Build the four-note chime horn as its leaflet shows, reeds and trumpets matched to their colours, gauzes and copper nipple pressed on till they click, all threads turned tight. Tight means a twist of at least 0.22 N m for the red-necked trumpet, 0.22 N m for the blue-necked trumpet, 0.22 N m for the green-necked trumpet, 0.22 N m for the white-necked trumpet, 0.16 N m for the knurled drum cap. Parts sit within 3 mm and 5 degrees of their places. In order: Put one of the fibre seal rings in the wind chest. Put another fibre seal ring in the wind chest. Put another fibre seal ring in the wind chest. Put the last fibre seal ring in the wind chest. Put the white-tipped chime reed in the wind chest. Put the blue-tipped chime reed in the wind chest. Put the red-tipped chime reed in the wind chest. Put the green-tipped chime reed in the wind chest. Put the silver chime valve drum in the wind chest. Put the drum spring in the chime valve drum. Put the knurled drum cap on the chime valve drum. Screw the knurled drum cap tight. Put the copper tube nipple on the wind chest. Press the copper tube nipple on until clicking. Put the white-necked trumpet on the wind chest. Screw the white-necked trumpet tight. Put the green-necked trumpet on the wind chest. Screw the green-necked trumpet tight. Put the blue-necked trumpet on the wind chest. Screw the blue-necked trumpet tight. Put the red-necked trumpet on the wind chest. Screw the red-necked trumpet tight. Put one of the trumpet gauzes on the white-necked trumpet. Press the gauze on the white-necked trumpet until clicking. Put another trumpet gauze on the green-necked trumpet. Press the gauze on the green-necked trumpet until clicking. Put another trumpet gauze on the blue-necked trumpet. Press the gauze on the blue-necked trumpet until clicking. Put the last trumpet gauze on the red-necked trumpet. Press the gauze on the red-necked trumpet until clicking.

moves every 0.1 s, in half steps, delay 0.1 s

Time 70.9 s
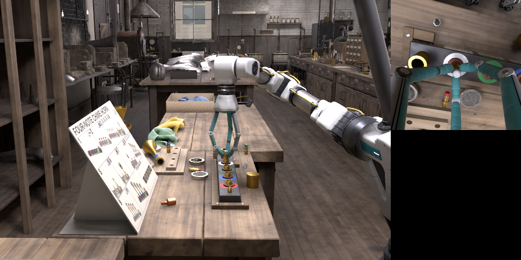C513 R529598604501600497468497405015t500488699i512508700m488507700e589548672

hold
Rt500497500i502500500
R501494498m499500500
R501476498
R499454502502502501500e500480493
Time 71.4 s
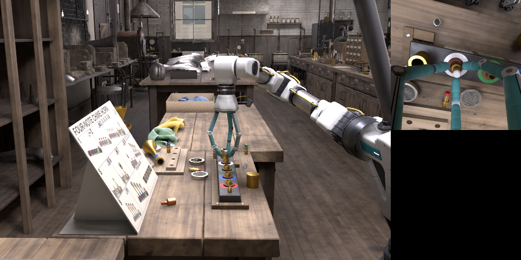C513 R529598604501600497468497405026t500481699i517510700m484510700e589548672

R480438522502518501500
R456434545502534501500
R435448569500552500500
R424464581500560500500
R419478588502566501500
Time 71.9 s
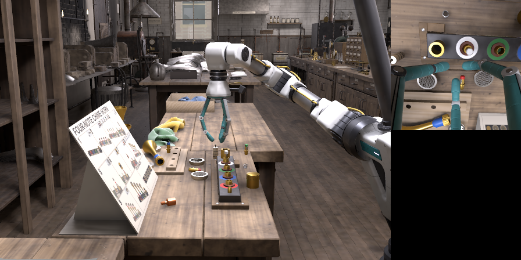C513 R521586613500600497448498415026t500481699i517509700m483509700e588543670

R415486590503566500500e479494485
R415494590504566501500e477488481
R414498589504566501500
R415502590503568502500
R414506589503568502500
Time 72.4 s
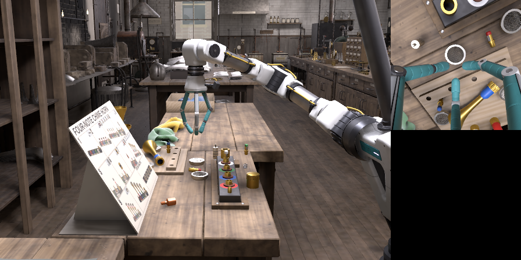C513 R501585633500600498413499451026t500481699i517509700m483510700e584541666

R415514590503566500500
R416518588503564500500
R420526583504562501500e436500448
R427534576503558502500
R447542555503544502500
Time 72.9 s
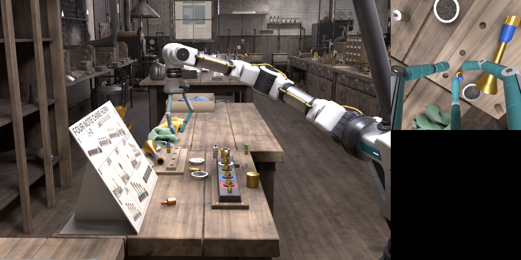C513 R482589653501600499400501499026t500481699i517509700m483510700e573541658

R467544533503526502500
R486532512
R498514503502504501500
hold
hold
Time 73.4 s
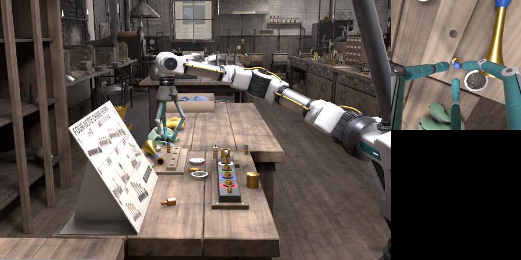C513 R476596659501600500401501515026t500481699i517509700m483510700e567543653

hold
hold
hold
R505494496
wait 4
R502512497
R502528494
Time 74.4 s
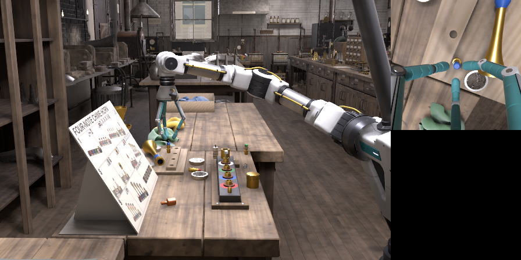C513 R476596659501600500401501515026t500481699i517509700m483510700e567543653

R502540494
R503538495
R503524495
hold
R504500498
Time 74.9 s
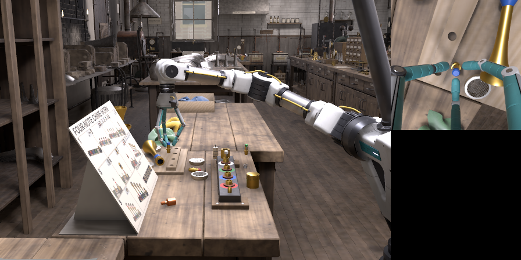C513 R476603658501600500401501515026t500481699i517509700m483510700e568547656

hold
hold
Rt500505500i495497500m505497500
hold
Rt500505500i495497500m505497500
Rt500505500i495497500m505497500
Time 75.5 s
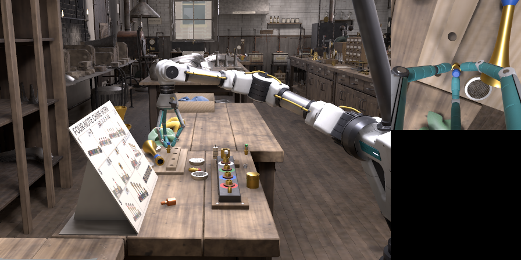C513 R476604658501600500401500515016t500485699i513507700m488507700e568547656

Rt500505500i495497500m505497500
Rt500505500i495497500m505497500
Rt500503499i495497498m505497498
Rt500506497i490494495m510494495
Rt500510495i485492492m515491492
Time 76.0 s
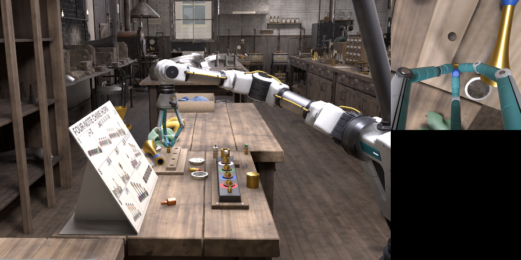C513 R476604658501600500401500515010t500489700i510505700m490505701e568547656

Rt500511496m515492493
R504484498i486493494e492494490
R504462498t500510497e490484483
R502442497e484480474
R502434497e483478469
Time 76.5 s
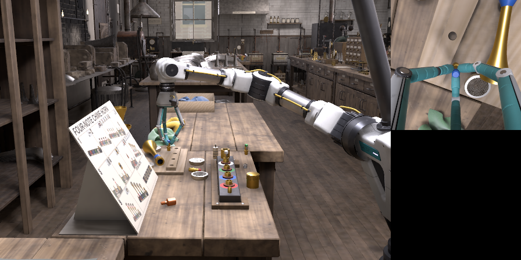C513 R476601659500600500401500515008t500490699i509505699m491505699e568545655

R502446497
hold
hold
R502496497
hold
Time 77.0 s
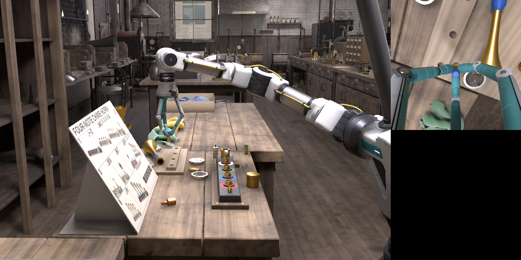C513 R476593659501600500401501515008t500490699i509505699m491505699e566541652

hold
R504496498
hold
B494506500
B484517500
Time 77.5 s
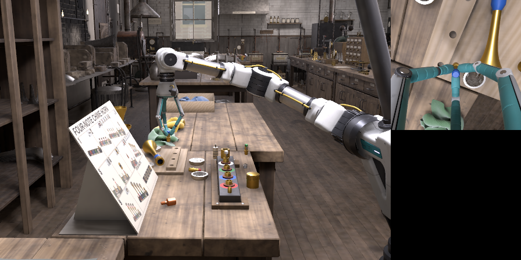C513 R476592658501600500401501515008t500490699i509505699m491505699e566541652

B474530500
B467538499
B463541499
B464539500
B470532500
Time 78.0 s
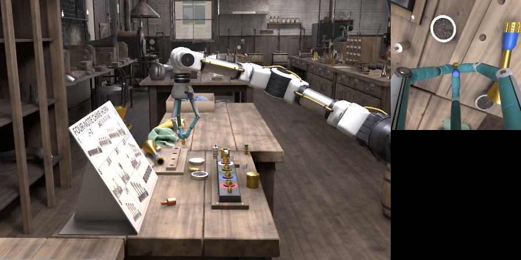C513 R493592642500600501401500515008t500490699i509505699m491505699e581541637

B480521499
B491509500
hold
hold
hold
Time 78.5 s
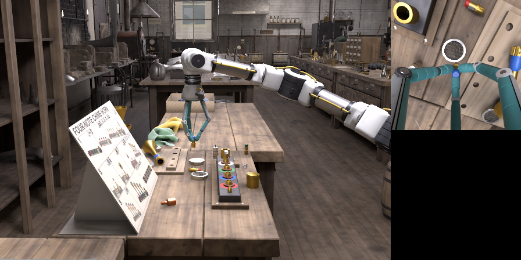C513 R501593635501600500401501515008t500490699i509505699m491505699e591542628

hold
Ri485494495
hold
hold
hold
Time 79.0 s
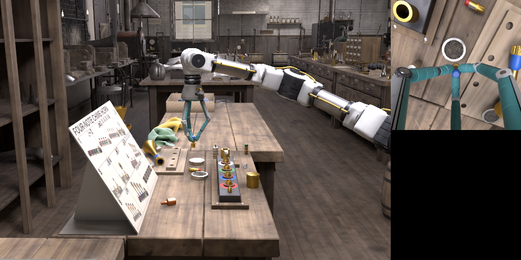C513 R501592635501600500401500515008t500490699i509505700m491505699e591541628

hold
Re488512496
R512532514509502491500e470574501
R510536510e453622501
R501508498499500502500e460606501
R498478489e477554494
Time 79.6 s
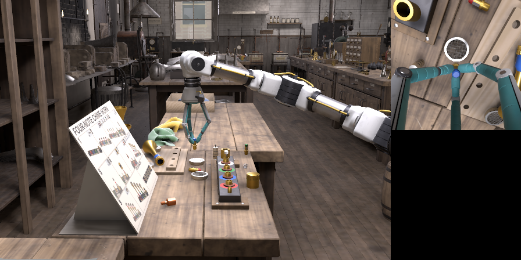C513 R502596636504600503401503515008t500490699i509505700m491505699e588551629

hold
R503486492499500502500
R501498496
R502498497
hold
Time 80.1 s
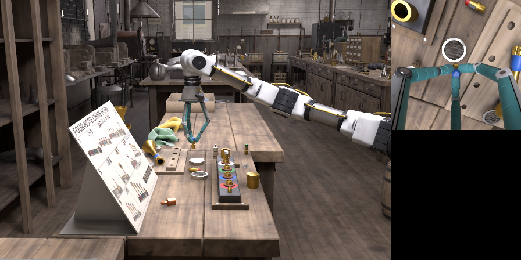C513 R501594635501600501401501515008t500490699i509505700m491505699e586557629

R506488487500496500500
R512478472500490500500e506486499
R523466446500480500500e511476505
R535460419500470500500t500509497i485492494e525472513
R543464396500462500500e524474514
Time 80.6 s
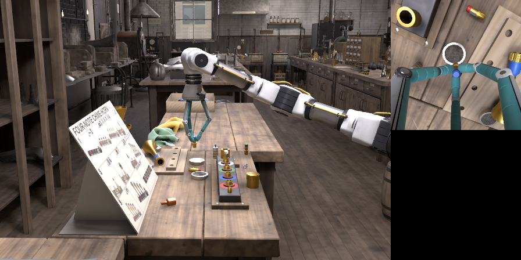C513 R502591631501600501400501510008t500490699i509505700m491505699e587555630

R547470384498458499500e522468510
R550474379498456499500e524458507
R550478376498454499500
R550482376498454499500
R550488376497454498500
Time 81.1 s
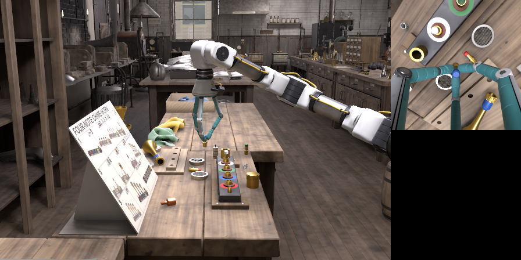C513 R512585607500600501402500478008t500490699i509505700m491505699e593547633

R549494378497454498500
R550496376498454499500
R549502378498454499500
R548514382498456499500
R539526403498464499500
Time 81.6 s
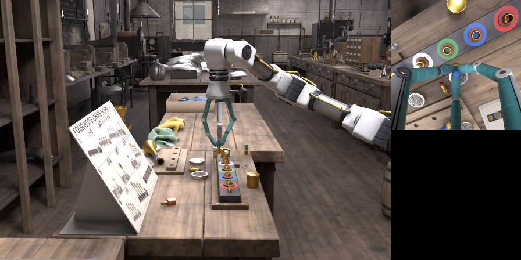C513 R523584580500600501416501446008t500490699i509505700m491505699e591546630

R527538433498476499500
R515536464498488499500
hold
hold
R504498498m515493494
